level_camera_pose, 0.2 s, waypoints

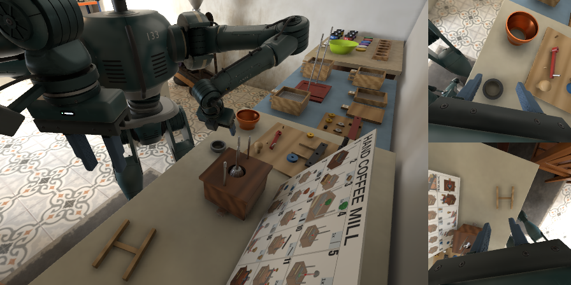R -181 239 255, -1 100 0, -100 -1 9, 40. L 21 429 623, 22 86 46, 90 0 -44, 74. Base. Camera 512, -1 62 79, 100 2 0
R455560314499600500400499509040 L505607406522586546590500456074 B500500500

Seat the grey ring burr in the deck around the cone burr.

L503609404522586545590501456074
